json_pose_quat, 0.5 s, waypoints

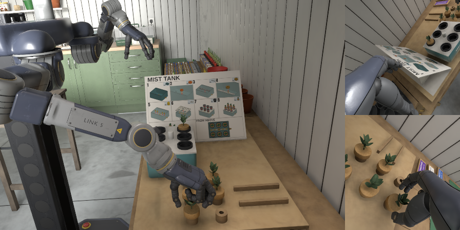R 491 -408 78, 0 0 -100, 100 1 0, 52, tips 15 13 124, 24 80 125, 6 81 125, -10 40 66, -22 39 60. L 300 225 361, 0 0 -100, -92 40 0, 96, tips 15 12 123, 21 -106 124, 4 -106 125, -13 -107 122, -28 -104 102. Base. Camera 477 -1002 560, -3 93 -37, 100 1 -6
{"right": {"position": [0.491, -0.408, 0.078], "rotation": [0.002, 0.703, 0.711, -0.001], "gripper": 0.052, "thumb": [0.015, 0.013, 0.124], "index": [0.024, 0.080, 0.125], "middle": [0.006, 0.081, 0.125], "ring": [-0.010, 0.040, 0.066], "little": [-0.022, 0.039, 0.060]}, "left": {"position": [0.300, 0.225, 0.361], "rotation": [0.001, 0.550, -0.835, 0.000], "gripper": 0.096, "thumb": [0.015, 0.012, 0.123], "index": [0.021, -0.106, 0.124], "middle": [0.004, -0.106, 0.125], "ring": [-0.013, -0.107, 0.122], "little": [-0.028, -0.104, 0.102]}, "base": [0.000, 0.000, 0.000]}

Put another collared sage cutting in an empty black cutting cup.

{"right": {"position": [0.491, -0.408, 0.054], "rotation": [-0.003, 0.703, 0.711, -0.001], "gripper": 0.031, "thumb": [0.016, 0.028, 0.123], "index": [0.023, 0.071, 0.124], "middle": [0.006, 0.071, 0.124], "ring": [-0.010, 0.040, 0.063], "little": [-0.021, 0.039, 0.057]}, "left": {"rotation": [0.002, 0.550, -0.835, 0.000]}}
